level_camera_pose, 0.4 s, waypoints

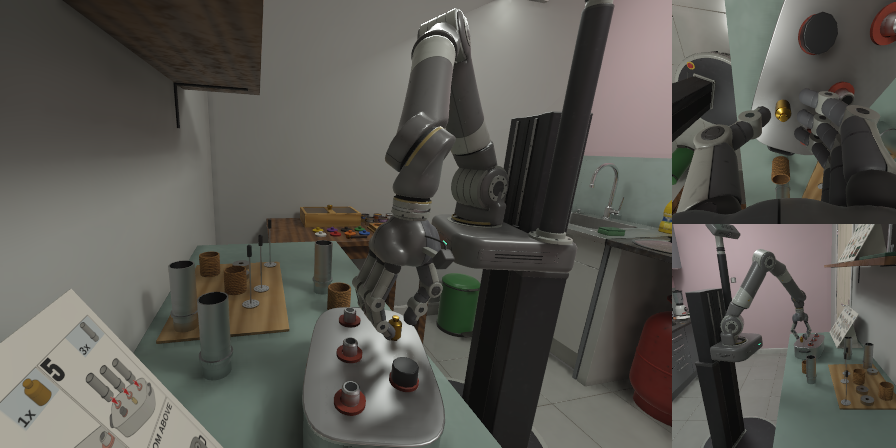R 115 277 485, -4 100 1, -95 -3 -30, 35, tips 0 -30 176, 30 28 178, 0 28 178, -30 27 178. Base. Camera 419, 1 24 97, 100 -4 0
R529569371496600501405497470035t500500500i500500500m500500500r500500500 B500500500

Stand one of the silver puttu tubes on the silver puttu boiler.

R525557372498600497405497470035
